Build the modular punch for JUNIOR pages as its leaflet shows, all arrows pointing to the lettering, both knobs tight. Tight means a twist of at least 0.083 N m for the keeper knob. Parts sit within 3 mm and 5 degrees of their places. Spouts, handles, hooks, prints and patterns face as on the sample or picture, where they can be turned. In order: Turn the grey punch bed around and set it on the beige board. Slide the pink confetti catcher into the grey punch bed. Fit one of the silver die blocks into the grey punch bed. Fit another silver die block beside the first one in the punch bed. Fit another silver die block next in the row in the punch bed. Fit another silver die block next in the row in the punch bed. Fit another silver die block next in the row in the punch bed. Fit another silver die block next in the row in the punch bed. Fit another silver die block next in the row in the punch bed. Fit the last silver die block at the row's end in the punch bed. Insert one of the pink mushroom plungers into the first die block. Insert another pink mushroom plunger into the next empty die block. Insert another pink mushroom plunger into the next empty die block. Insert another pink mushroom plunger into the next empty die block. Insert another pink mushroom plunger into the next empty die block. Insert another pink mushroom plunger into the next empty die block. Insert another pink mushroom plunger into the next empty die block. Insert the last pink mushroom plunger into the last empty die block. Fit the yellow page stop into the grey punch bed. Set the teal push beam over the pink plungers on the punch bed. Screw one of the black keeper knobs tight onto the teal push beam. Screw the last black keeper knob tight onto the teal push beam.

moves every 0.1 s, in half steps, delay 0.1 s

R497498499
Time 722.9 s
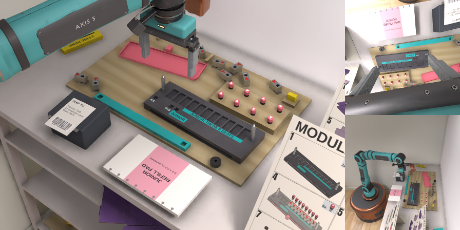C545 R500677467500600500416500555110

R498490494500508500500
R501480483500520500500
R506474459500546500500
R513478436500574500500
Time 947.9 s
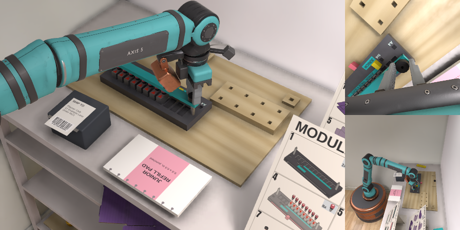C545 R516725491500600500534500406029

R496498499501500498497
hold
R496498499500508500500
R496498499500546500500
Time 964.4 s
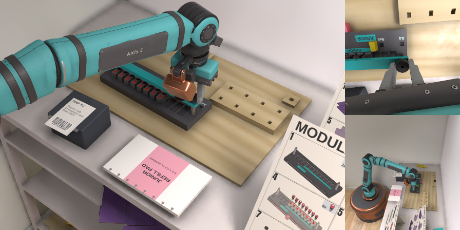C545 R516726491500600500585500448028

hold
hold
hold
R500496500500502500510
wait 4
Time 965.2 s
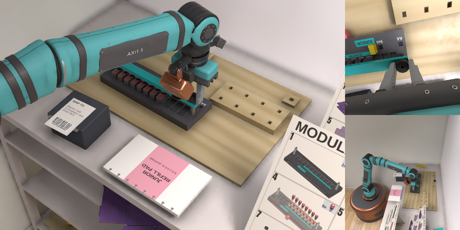C545 R516726491499600500582500442027

hold
R497498500
hold
R497494500
R497486500
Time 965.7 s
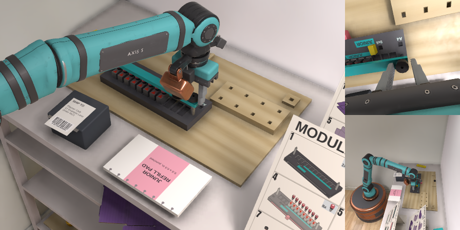C545 R516726491500600500581500442037

R497476500
R497466500
R497462502500494500500
R497464510500484500500
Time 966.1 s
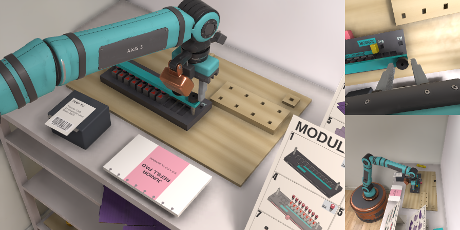C545 R516722491500600500581500442037

R497472524500462500504
R498484540500434500500
R497494555500410500500
R497498563502394499500
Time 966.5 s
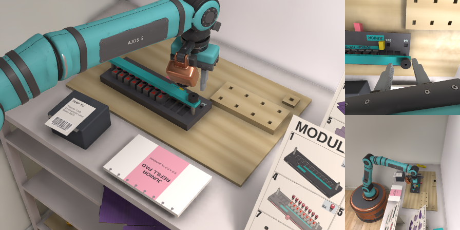C545 R516717496499600500594500467041

R497498567502388499500
R496496569500384500500
R498498570500384500500
R497498570501382498500
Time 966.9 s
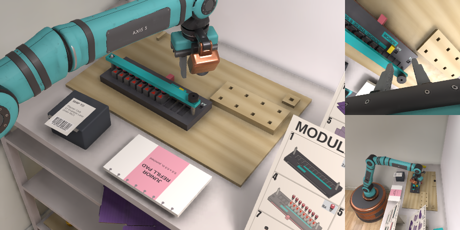C545 R516718508499600499594501535041

R496498569503382499500
R496496569501384498500
R496498569500384500500
R497498569500384500500
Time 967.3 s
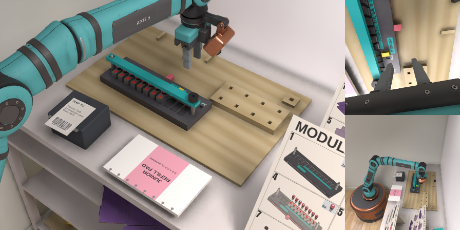C545 R516718519500600500554500584041

R498498568500382500500
R496496570502382500500
R498496570502384500500
R497496568502384500500
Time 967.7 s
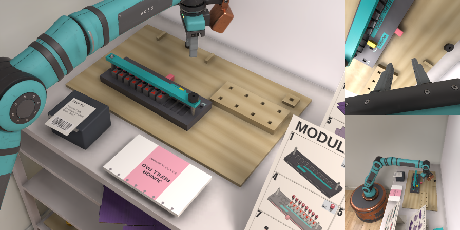C545 R516718534500600499475501597041

R497498569500384500500
R498498568500382500500
R499498570500384500500
R497498569501384502500
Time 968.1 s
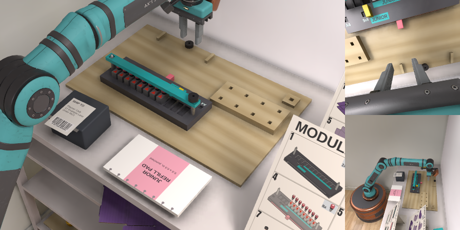C545 R516718546500600499417501556041

R497500570501384502500
R497506568500382500500
R498522569500382500500
R497542568500384500500
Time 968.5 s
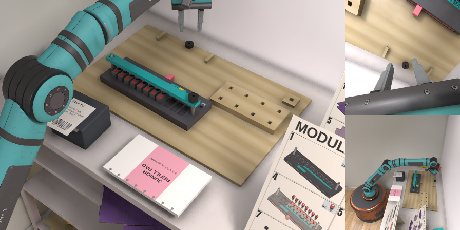C545 R515718559500600500401500486041

R498558561502394500500
R498566554502408501500
R497560538500432500500
R497544521500460500500
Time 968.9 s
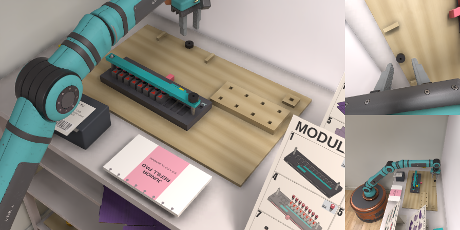C545 R515728569500600500425500434041

R498526510500482500500
hold
R499502498
hold
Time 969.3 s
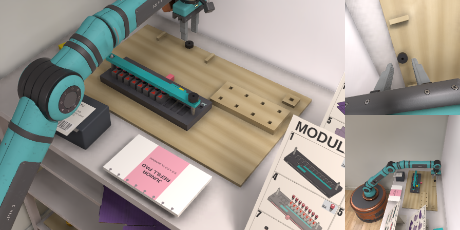C545 R515734572500600500438500422041

hold
hold
R499504498
R499514498
R499526498
